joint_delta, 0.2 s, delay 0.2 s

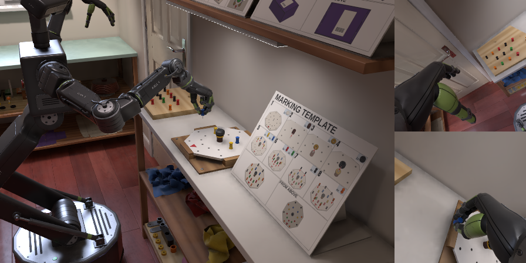R joints 63 65 -43 96 62 -75 26, 552 -399 90, 7 -1 -100, 100 -5 7, 4, tips 15 38 124, 24 56 126, 6 56 125, -10 42 56, -22 42 51. L joints 147 51 -79 119 114 -106 73, 287 175 343, 0 0 -100, -100 0 0, 96, tips 15 12 123, 21 -106 124, 4 -106 125, -13 -107 122, -28 -104 102. Torso joints 326. Base. Camera -25 -1737 685, 35 84 -42, 92 -38 0

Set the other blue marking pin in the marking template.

R538461506301467525417496t501513495i498492497m500495498r499500501l501499501 B500500500
